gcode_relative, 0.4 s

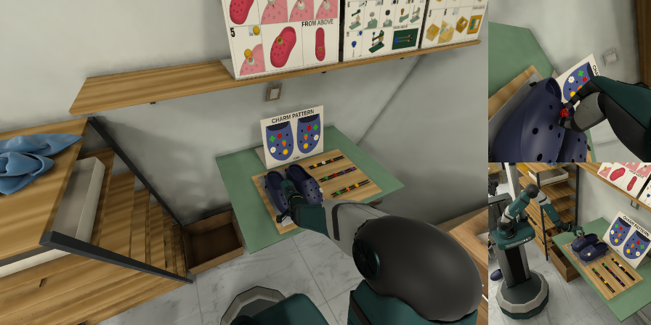R 292 543 944, 38 28 -88, 6 94 33, 11, tips 14 28 125, 15 64 125, 7 44 72. Base. Head 70 50. Camera -34 245 1618, 22 60 -77, 94 -34 0

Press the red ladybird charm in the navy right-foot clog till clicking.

G91 G1 X0.0 Y0.0 Z0.0 A0.0 B0.0 C0.0 S16.8
M100 (thumb) -1.4 -8.1 0.6
M100 (index) -0.3 8.3 0.5
M100 (middle) 0.1 0.1 1.0
